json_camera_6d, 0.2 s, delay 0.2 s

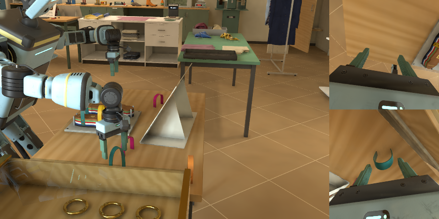R -173 145 1155, -1 93 36, -69 26 -68, 75. L -286 -215 1901, -1 94 34, -10 34 -93, 81. Base. Camera 636, 2 -93 -35
{"right": {"position": [-0.173, 0.145, 1.155], "rotation": [0.724, 0.258, -0.640, -0.690, 0.257, -0.677], "gripper": 0.075}, "left": {"position": [-0.286, -0.215, 1.901], "rotation": [0.995, 0.046, -0.094, -0.104, 0.340, -0.935], "gripper": 0.081}, "base": [0.000, 0.000, 0.000]}

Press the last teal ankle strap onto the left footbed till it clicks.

{"right": {"position": [-0.167, 0.175, 1.160], "rotation": [0.723, 0.253, -0.643, -0.691, 0.257, -0.676], "gripper": 0.075}, "left": {"position": [-0.286, -0.215, 1.901], "rotation": [0.994, 0.046, -0.094, -0.104, 0.339, -0.935], "gripper": 0.081}, "base": [0.000, 0.000, 0.000]}
